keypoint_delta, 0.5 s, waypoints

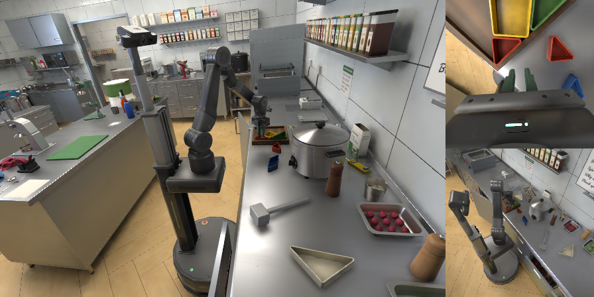R 182 618 1262, 0 100 0, 70 0 -72, 20. Base. Camera 715, -5 48 88, 99 11 0

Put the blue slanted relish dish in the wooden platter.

R510505294489500484509500515 B500500500
